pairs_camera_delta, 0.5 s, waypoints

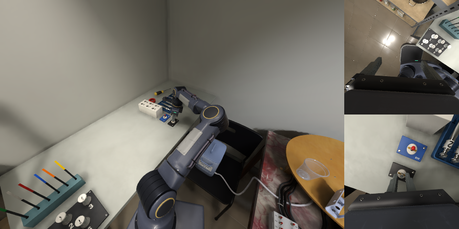R 11 27 862, -16 72 67, 18 -65 74, 20. L -438 348 -31, 0 75 66, 17 -65 74, 110. Base. Head -80 41. Camera 1487, 0 -75 -66

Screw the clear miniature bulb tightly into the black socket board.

R: position x=-3 y=-1 z=+1 rotation rx=-1.6 ry=+3.0 rz=-9.1 | L: position x=+0 y=+0 z=+0 rotation rx=+0.1 ry=+0.0 rz=+0.0 | base forward=+0 left=+0 turn_left=+0.0
